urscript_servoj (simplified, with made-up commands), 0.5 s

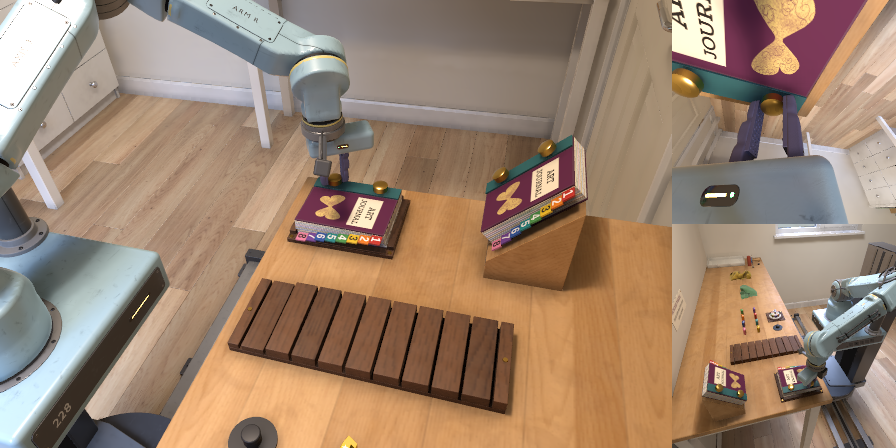R joints -88 59 -60 99 -101 -70 85, 391 421 58, 0 1 -100, -87 -49 0, 23. Torso joints 495. Base. Camera 653 -278 611, -26 70 -66, 95 29 -6
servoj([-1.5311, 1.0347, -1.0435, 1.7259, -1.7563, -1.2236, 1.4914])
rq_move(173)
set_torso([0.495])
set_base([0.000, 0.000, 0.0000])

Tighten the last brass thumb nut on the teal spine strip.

servoj([-1.5474, 1.0781, -1.0885, 1.6913, -1.6959, -1.2893, 2.4826])
rq_move(253)
set_torso([0.494])
set_base([0.000, 0.000, -0.0001])
